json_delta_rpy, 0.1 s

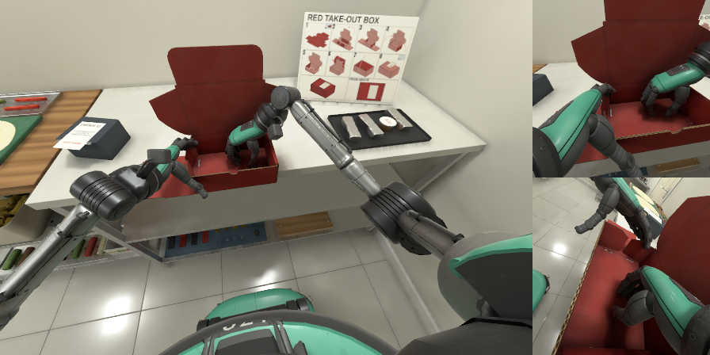R 506 -26 18, -9 3 -100, 26 97 1, 26, tips 15 26 124, 21 67 125, 4 67 125, -12 68 121, -27 70 109. L 466 86 57, 22 -58 -78, -97 -16 -16, 96, tips 15 33 109, 21 -126 110, 4 -126 112, -12 -128 107, -30 -122 87. Base. Head -11 46. Camera 130 -15 429, 59 -13 -79, -18 -98 2

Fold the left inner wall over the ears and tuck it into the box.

{"right": {"position": {"x": -0.2, "y": 0.0, "z": -0.5}, "rotation": {"roll": -0.1, "pitch": 0.0, "yaw": 0.0}}, "left": {"position": {"x": -1.0, "y": 1.8, "z": 1.7}, "rotation": {"roll": 2.3, "pitch": 1.1, "yaw": -1.2}}}
